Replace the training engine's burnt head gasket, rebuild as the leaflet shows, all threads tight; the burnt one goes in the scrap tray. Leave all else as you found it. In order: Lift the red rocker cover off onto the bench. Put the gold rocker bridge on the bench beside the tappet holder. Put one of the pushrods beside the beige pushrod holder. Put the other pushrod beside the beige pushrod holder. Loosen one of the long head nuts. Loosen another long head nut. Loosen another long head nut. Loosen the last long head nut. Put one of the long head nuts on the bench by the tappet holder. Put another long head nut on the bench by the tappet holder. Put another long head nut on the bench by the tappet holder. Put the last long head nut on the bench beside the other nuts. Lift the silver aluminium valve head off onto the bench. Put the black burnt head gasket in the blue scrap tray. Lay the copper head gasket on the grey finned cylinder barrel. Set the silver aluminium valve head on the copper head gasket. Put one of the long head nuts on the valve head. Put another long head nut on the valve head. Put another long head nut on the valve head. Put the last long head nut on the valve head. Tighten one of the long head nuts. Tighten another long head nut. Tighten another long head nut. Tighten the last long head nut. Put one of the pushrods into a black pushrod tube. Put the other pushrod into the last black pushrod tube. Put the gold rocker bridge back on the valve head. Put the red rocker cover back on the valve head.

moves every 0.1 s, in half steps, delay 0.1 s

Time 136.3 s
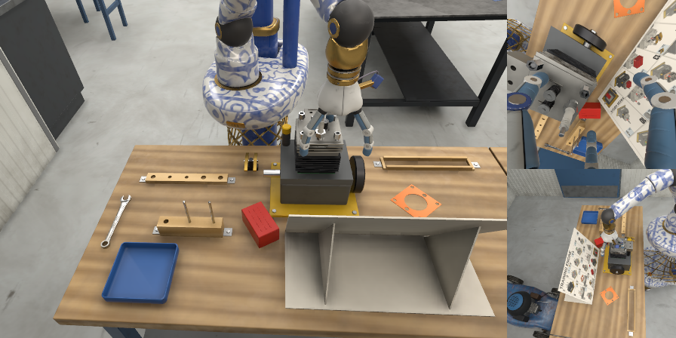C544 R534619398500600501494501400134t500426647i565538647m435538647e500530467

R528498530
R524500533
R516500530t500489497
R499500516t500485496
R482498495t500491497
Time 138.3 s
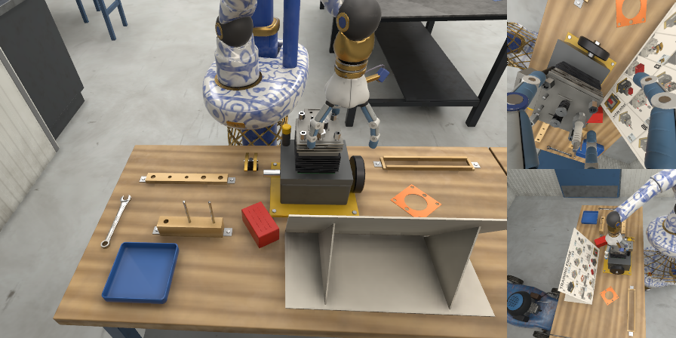C544 R538619404500600501494501400139t500417644i565538647m435538647e500528470

R480498468t500515505
R500500481t500520506
R519504500t500517505
R527500520t500501501
R530498531t500496499
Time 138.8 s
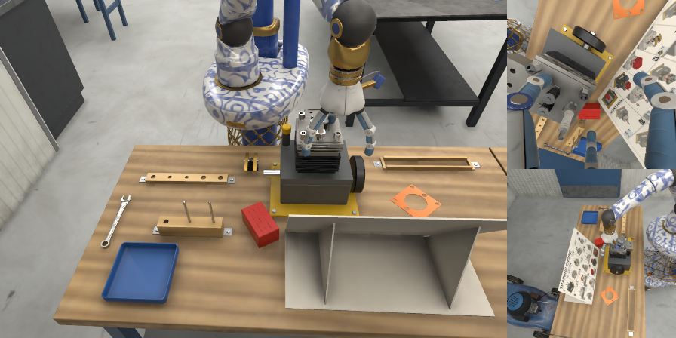C544 R535619399500600501494501400131t500429648i565538647m435538647e500530467

R525498531t500494498
R518500531t500488497
R504500519t500486497
Rt500493498
Rt500499500
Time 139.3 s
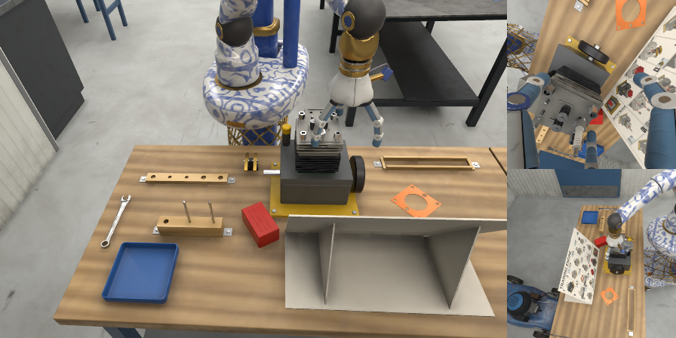C544 R540619405500600500494500400135t500424646i565538647m435538647e501528471

Rt500503501
hold
R492500497
R482500491
R473500480
R469500470
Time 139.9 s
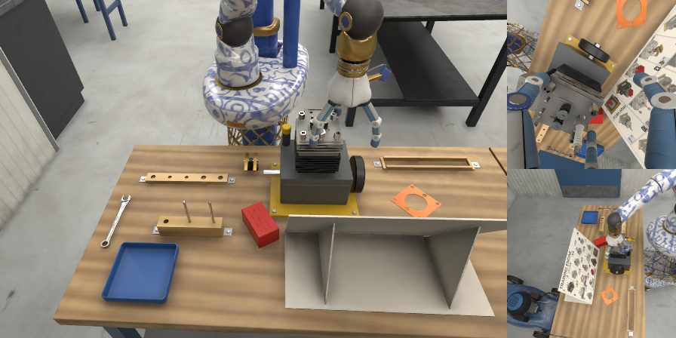C544 R539619405500600501494501400135t500424647i565538647m435538647e501528471

R470500466t500505501
R478498469t500513504
R497500479t500520506
R518502498t500521506
R529500521499500502500t500506502
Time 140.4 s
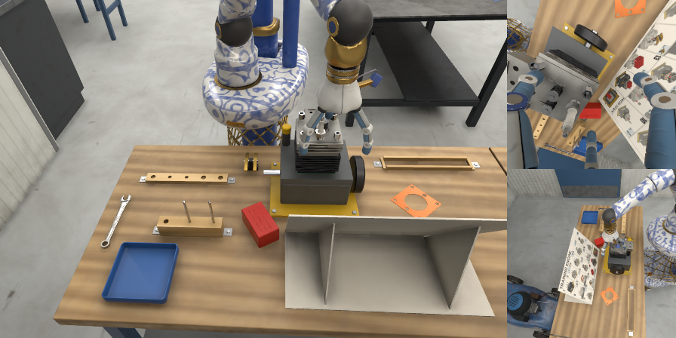C544 R534619399500600501494501400136t500423646i565538647m435538647e500530467

R530498531t500497500
R525500531t500492499
R516502530t500487497
R495498516t500486496
R482498495t500494498
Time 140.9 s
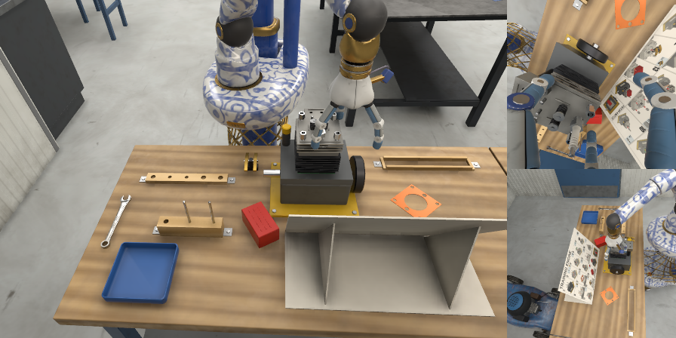C544 R540619405499600500494500400133t500427648i565538647m435538647e502528470

R474500478t500501500
R469500470
R471500467t500507502
R480498468t500514505
R499500480t500519506
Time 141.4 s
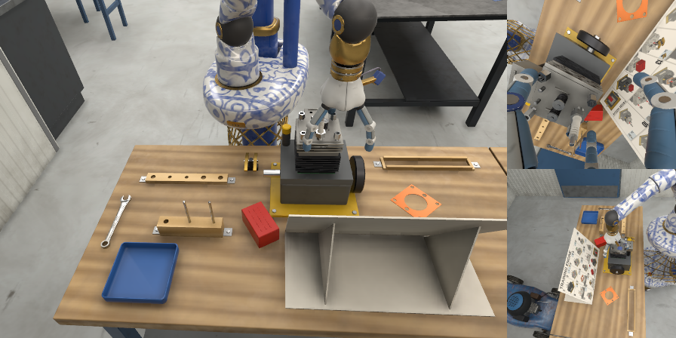C544 R535619402500600501494501400142t500411642i565538647m435538647e500529469

R519502500t500517505
R527498520t500502501
R530498531t500496499
R525500531
R516502530t500488497
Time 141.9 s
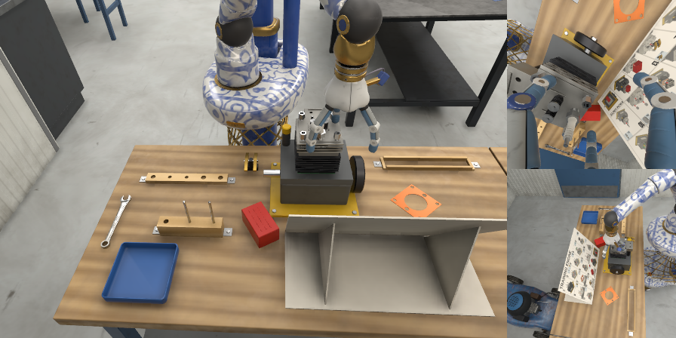C544 R538619402500600500495500400128t500435649i565538647m435538647e501529469

R496500517t500485496
R483498496
R474500478t500499500
R469500470t500503501
R471498467t500507503
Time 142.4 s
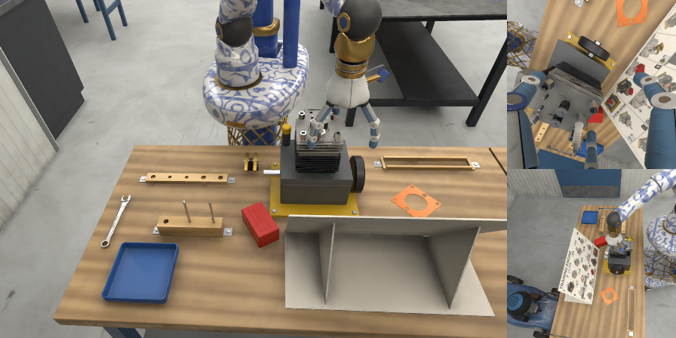C544 R538619404500600501494501400139t500418644i565538647m435538647e500528470

R480498468t500514505
R499500480t500520506
R519502500t500519505
R527500520t500503501
R530498531t500496499
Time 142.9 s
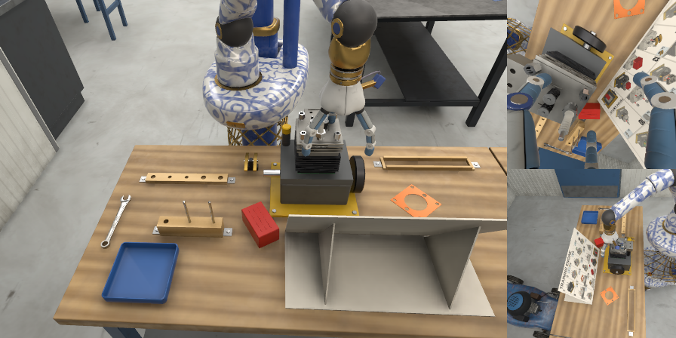C544 R535619399500600501495501400132t500429648i565538647m435538647e500530467

R525500531t500492498
R516500530t500488497
R496500517t500486497
R483498496
R474500478t500499500
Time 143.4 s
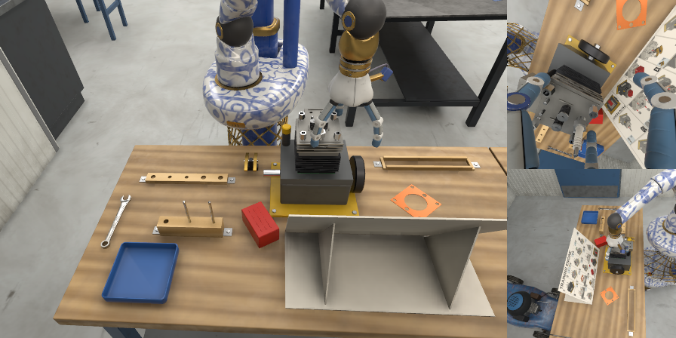C544 R540619405500600500494500400135t500424646i565538647m435538647e501528471

R469500470t500503501
R471500467t500507502
R479498467t500514504
R499500480t500520506
R519502503
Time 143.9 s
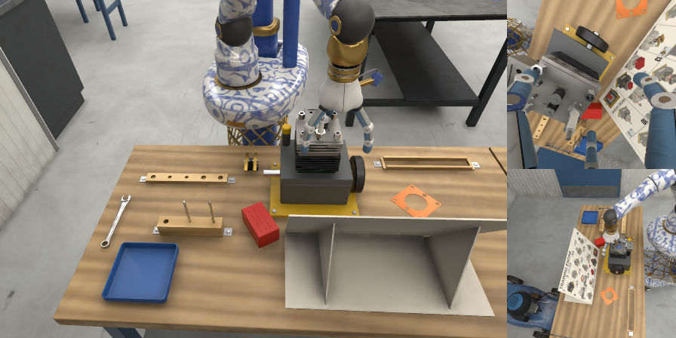C544 R533619399500600501495501400139t500419645i565538647m435538647e499529468

R528498523t500501500
R528498530t500496500
R522500531t500494499
R518502531t500488498
R506500520t500489497
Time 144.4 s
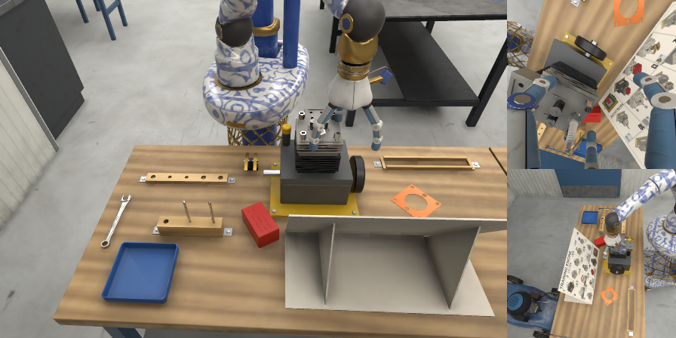C544 R540619404499600500494500400132t500429648i565538647m435538647e501528470

Rt500497499
Rt500501500
hold
R500498500
R500488500
R500474500
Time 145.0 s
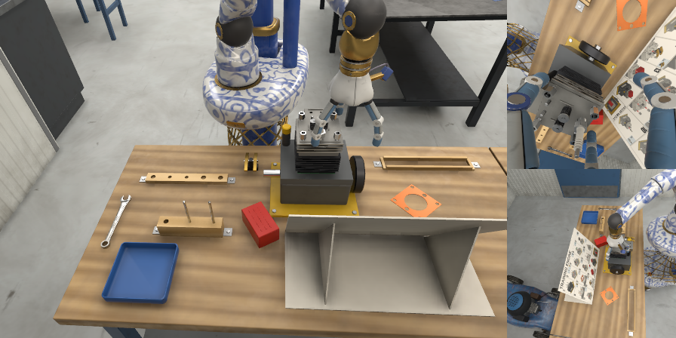C544 R541619406500600500495500400135t500424646i565538647m435538647e501528471

R498454499
R498436499
R500434500
R499444502t500503500i498499500m502499500
R501464503t500509500i493496500m507496500
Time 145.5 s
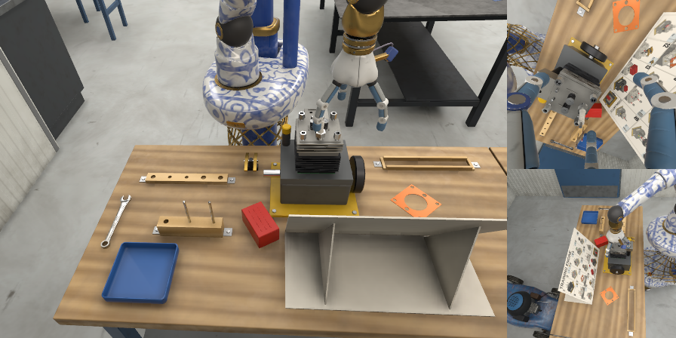C544 R540607406500600500494500400135t500424646i565538647m435538647e499526474

R499480504t500512500i490494500m510494500
R498492506500500500500t500510500i490494500m510494500
R497496508t500506500i490494500m510494500
R498496511t500504500i490494500m510494500
R498496511t500504500i490494500m510494500
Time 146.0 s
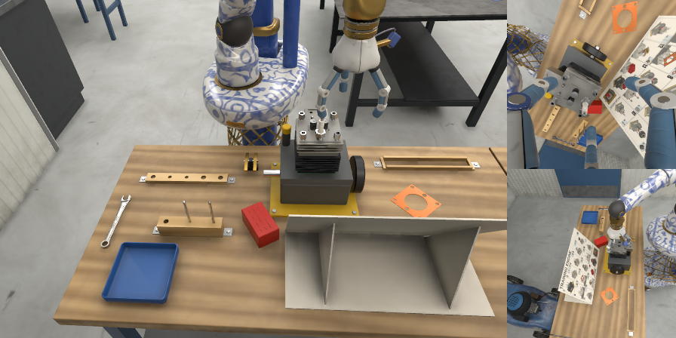C544 R540601407500600500494500400107t500438647i553530647m447531647e498525475

R498498511t500506500i490494500m510494500
R498498511t500508500i490494500m510494500
R498498511t500509500i490494500m510494500
R499500509t500509500i489494500m511494500
R499500509t500508500i489494500m511494500
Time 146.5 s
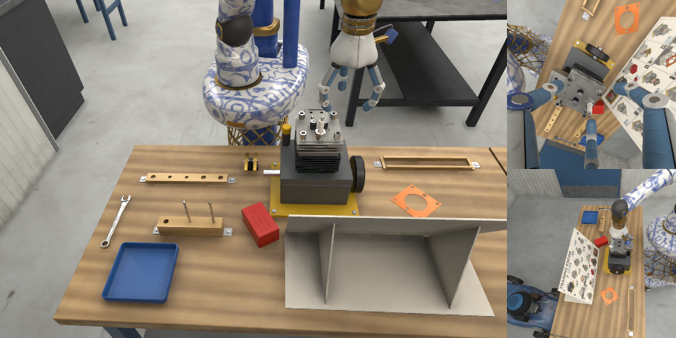C544 R540601410500600500494500400078t500447647i538522647m462522647e497524478

R498500511t500511500i489494500m511494500
R498500511t500512500i489494500m511494500
R498500511t500512500i489494500m511494500
R499500509t500512500i490495500m509494500
R499502509t500512500i495497500m505497500
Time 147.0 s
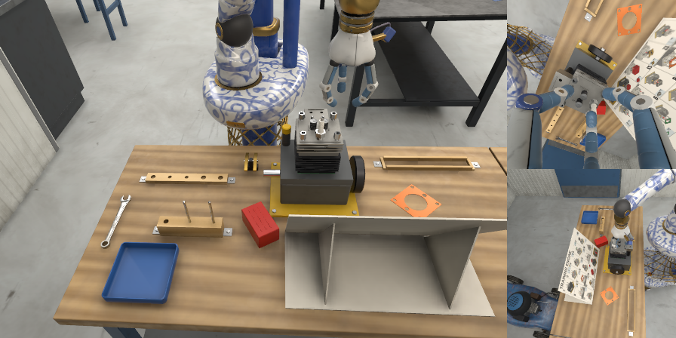C544 R539601412500600500494500400042t500464647i522513647m478513647e496523480

R499502509t500512500i497498500m503498500
R498504511t500504498i493496497m507496497
R496504509t500517492i476486485m524486485
R497506508t500504500i501500500m500501500
R498506506t500510497i490494494m510494494
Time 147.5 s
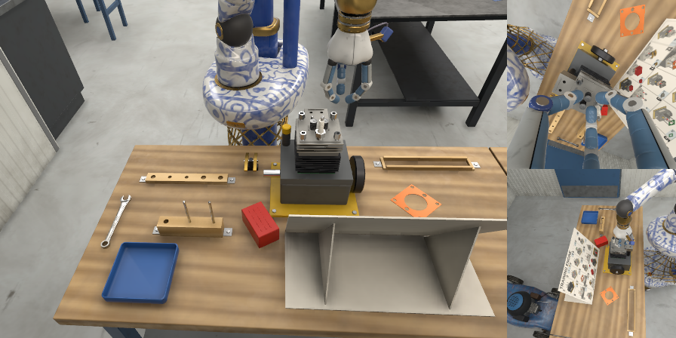C544 R539602415500600500494500400012t500480644i509505643m491505643e496522481

R500506507t500493504i510507505m490507505
R498506506t500497503m492505504
R498508506
R498508506i504503502
R498508506
